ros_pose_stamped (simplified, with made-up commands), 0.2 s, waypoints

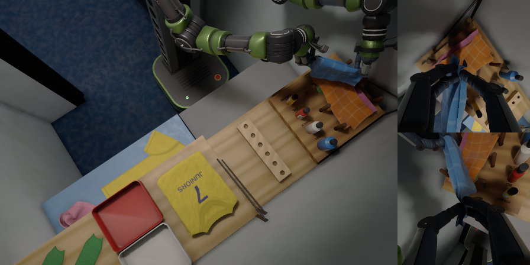R 564 152 523, 34 45 -83, 43 -86 -29, 0, tips 0 -8 142, 12 6 146, -12 8 144. L 701 260 524, 34 11 -93, 68 -71 17, 1, tips 0 0 143, 12 -20 145, -12 -15 145. Base. Camera 700 -405 1376, -16 10 -98, 57 82 0
right_pose: {position: {x: 0.5636, y: 0.1525, z: 0.5231}, orientation: {x: -0.939, y: -0.183, z: -0.217, w: 0.196}}
right_gripper: {position: 0.0000}
right_thumb: {thumb_x: 0.0000, thumb_y: -0.0082, thumb_z: 0.1419}
right_index: {index_x: 0.0115, index_y: 0.0057, index_z: 0.1457}
right_middle: {middle_x: -0.0115, middle_y: 0.0080, middle_z: 0.1444}
left_pose: {position: {x: 0.7006, y: 0.2596, z: 0.5241}, orientation: {x: 0.907, y: 0.378, z: 0.182, w: 0.015}}
left_gripper: {position: 0.0007}
left_thumb: {thumb_x: 0.0000, thumb_y: 0.0003, thumb_z: 0.1430}
left_index: {index_x: 0.0115, index_y: -0.0200, index_z: 0.1449}
left_middle: {middle_x: -0.0115, middle_y: -0.0149, middle_z: 0.1455}
base: {forward: 0.0000, left: 0.0000, turn_left: 0.000}

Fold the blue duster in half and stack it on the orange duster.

right_pose: {position: {x: 0.5757, y: 0.1618, z: 0.5238}, orientation: {x: -0.943, y: -0.143, z: -0.199, w: 0.225}}
right_thumb: {thumb_x: 0.0000, thumb_y: 0.0042, thumb_z: 0.1360}
right_index: {index_x: 0.0115, index_y: -0.0077, index_z: 0.1392}
right_middle: {middle_x: -0.0115, middle_y: -0.0023, middle_z: 0.1399}
left_pose: {position: {x: 0.7237, y: 0.2516, z: 0.5249}, orientation: {x: 0.930, y: 0.312, z: 0.193, w: 0.012}}
left_gripper: {position: 0.0005}
left_thumb: {thumb_x: 0.0000, thumb_y: -0.0161, thumb_z: 0.1331}
left_index: {index_x: 0.0115, index_y: -0.0090, index_z: 0.1419}
left_middle: {middle_x: -0.0115, middle_y: -0.0001, middle_z: 0.1396}
